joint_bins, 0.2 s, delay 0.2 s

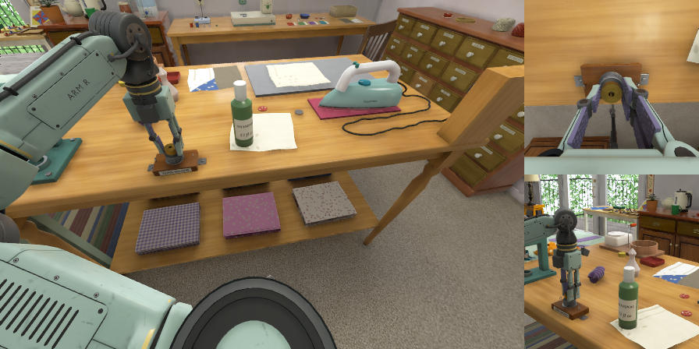R joints -75 105 72 97 -108 -105 149, 671 193 69, 0 0 -100, 5 -100 0, 34. Torso joints 591. Base. Camera 235 -8 415, 67 -7 -74, -10 -100 0

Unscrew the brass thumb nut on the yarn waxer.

126 136 135 128 121 135 47 0 128 128 128 128
